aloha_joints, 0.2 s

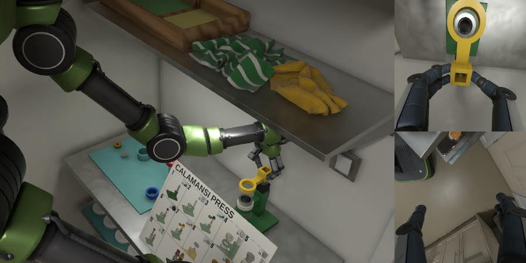R joints 0 39 37 0 -116 0, 601 -220 113, 0 0 -100, 100 0 0, 126, tips 0 -75 146, 12 74 147, -12 74 147. L joints 7 35 62 -38 -107 -67, 654 364 216, 11 5 -99, -58 81 -2, 30, tips 0 25 144, 12 -22 147, -12 -22 146. Torso joints 835. Base. Camera 330 -596 1088, 8 80 -59, 100 -7 4
[0.126, 0.608, 1.079, -0.671, -1.874, -1.177, 0.23, 0.000, 0.025, 0.144, 0.012, -0.022, 0.147, -0.012, -0.022, 0.146, -0.001, 0.678, 0.649, 0.000, -2.024, 0.002, 1.00, 0.000, -0.075, 0.146, 0.012, 0.074, 0.147, -0.012, 0.074, 0.147, 0.835, 0.000, 0.000, 0.000]

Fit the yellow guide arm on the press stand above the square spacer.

[0.126, 0.607, 1.071, -0.669, -1.869, -1.173, 0.12, 0.000, -0.002, 0.134, 0.012, 0.003, 0.137, -0.012, 0.000, 0.138, -0.001, 0.677, 0.651, 0.000, -2.025, 0.002, 1.00, 0.000, -0.075, 0.146, 0.012, 0.074, 0.147, -0.012, 0.074, 0.147, 0.835, 0.000, 0.000, 0.000]
